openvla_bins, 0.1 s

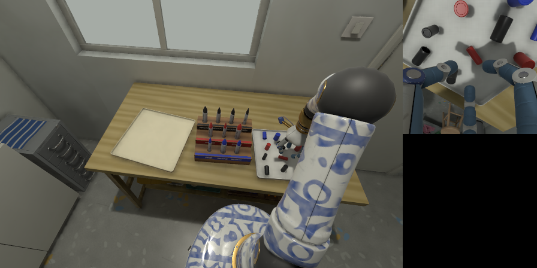R 374 72 788, -1 62 78, 100 -6 6, 41, tips 0 -28 147, 25 14 147, -25 14 147. Base. Camera 751, 0 -61 -79

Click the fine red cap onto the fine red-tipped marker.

128 129 130 128 129 129 73 128 128 128 128 128 128 128 128 128 128 128 128
